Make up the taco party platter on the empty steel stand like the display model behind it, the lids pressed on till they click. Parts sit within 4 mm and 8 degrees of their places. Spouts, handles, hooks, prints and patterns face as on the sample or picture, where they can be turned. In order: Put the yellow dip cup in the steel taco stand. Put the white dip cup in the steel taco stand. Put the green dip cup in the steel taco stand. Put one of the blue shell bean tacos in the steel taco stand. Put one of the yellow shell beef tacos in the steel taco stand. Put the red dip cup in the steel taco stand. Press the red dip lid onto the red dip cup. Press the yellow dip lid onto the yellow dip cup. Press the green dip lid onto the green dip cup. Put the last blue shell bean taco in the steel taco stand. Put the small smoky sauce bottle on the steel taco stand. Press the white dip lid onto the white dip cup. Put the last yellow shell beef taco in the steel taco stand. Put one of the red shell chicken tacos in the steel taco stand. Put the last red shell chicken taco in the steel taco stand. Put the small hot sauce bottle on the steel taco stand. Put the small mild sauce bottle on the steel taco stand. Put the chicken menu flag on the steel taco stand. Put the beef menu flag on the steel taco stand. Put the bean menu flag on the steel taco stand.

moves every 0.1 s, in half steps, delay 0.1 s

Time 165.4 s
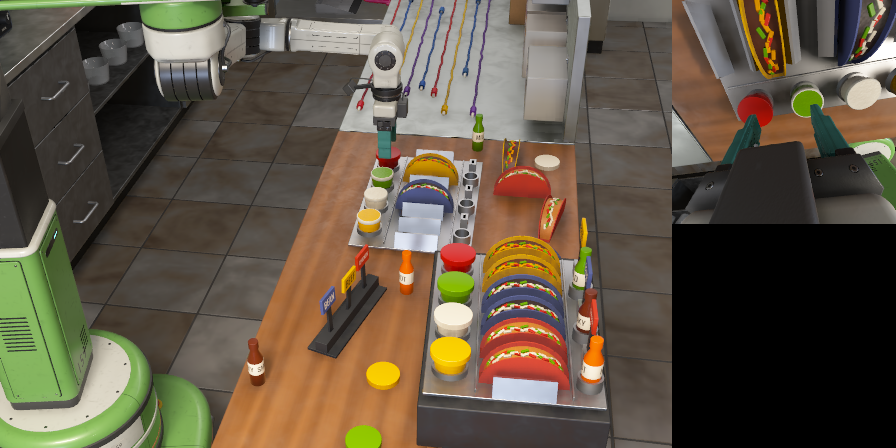C535 R513752675500600500482501402068e435687698

R494478371500498500500e548504491
R494482371498496499500e558506486
R492484370497496501500e569510479
R492486370e579510472
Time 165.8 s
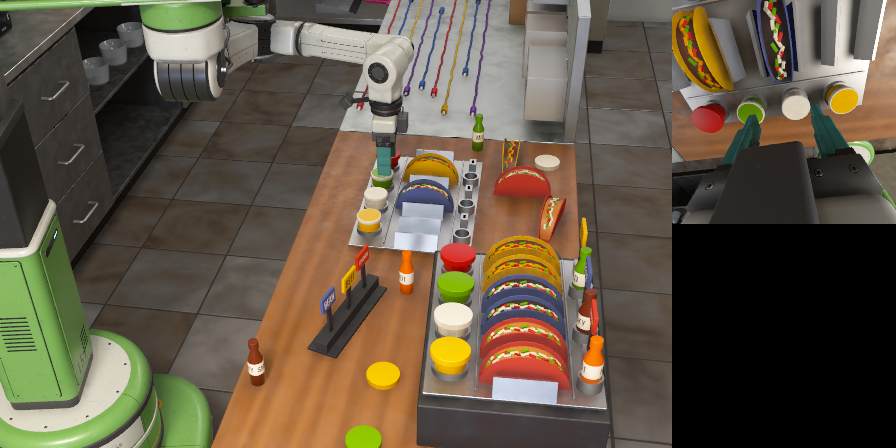C535 R512747647501600500484500401068e447689695

R494486371500498500500
R494488371500496500500
R494488371
R492490370e603512436
